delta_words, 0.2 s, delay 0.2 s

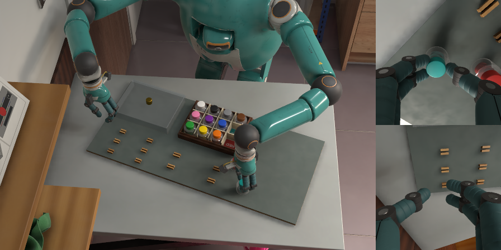R -320 1433 1155, 7 100 -3, 91 -8 -40, 21, tips 0 -20 145, 12 19 146, -12 18 146. L 125 1521 948, 0 100 0, -37 0 93, 21, tips 0 18 146, 12 -20 147, -12 -20 147. Base. Camera 1577, -2 79 61, 100 3 0

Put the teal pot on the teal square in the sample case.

R right 0 open 1t500499500i500500500m500501500 L up 22 away 1 close 16t500491497i500505498m500507498 B500500500
